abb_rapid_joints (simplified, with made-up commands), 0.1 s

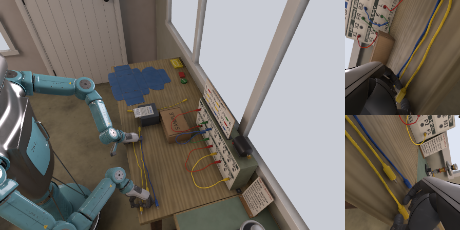R joints 42 34 -55 95 2 -92 55, 522 -301 758, -12 -40 -91, 95 -31 2, 13, tips 17 27 106, 17 67 108, 6 44 74. L joints 80 8 -111 80 31 -83 83, 546 88 758, 3 42 -91, -100 0 -3, 12, tips 17 -28 106, 18 -67 107, 7 -43 74. Torso joints 272. Base. Camera 517 -697 1800, 22 65 -73, 96 -29 3
T_ROB_R: MoveAbsJ [42.3,34.1,-54.6,95.3,1.7,-92.2,55.3], v10, fine, tool0;
T_ROB_R: g_MoveTo 13.4;
T_ROB_R: Set_thumb [17.3,26.9,106.3];
T_ROB_R: Set_index [17.2,67.0,107.5];
T_ROB_R: Set_middle [6.2,43.5,73.9];
T_ROB_L: MoveAbsJ [80.3,8.4,-110.7,79.8,31.1,-83.2,82.8], v10, fine, tool0;
T_ROB_L: g_MoveTo 12.3;
T_ROB_L: Set_thumb [16.8,-27.5,105.9];
T_ROB_L: Set_index [17.8,-66.5,107.3];
T_ROB_L: Set_middle [6.6,-43.2,74.0];
Set_torso [271.6];
Set_base [0.0,0.0,0.0];

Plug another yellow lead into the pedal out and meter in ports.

T_ROB_R: MoveAbsJ [42.2,34.1,-54.6,95.0,1.7,-91.7,55.4], v20, fine, tool0;
T_ROB_R: g_MoveTo 12.5;
T_ROB_R: Set_thumb [17.4,27.9,106.5];
T_ROB_R: Set_index [17.2,65.4,107.6];
T_ROB_R: Set_middle [6.2,43.6,74.1];
T_ROB_L: MoveAbsJ [80.1,8.4,-110.8,79.6,30.8,-82.7,82.8], v20, fine, tool0;
T_ROB_L: g_MoveTo 11.7;
T_ROB_L: Set_thumb [17.5,-28.4,106.7];
T_ROB_L: Set_index [17.8,-65.5,107.8];
T_ROB_L: Set_middle [6.6,-43.2,74.1];
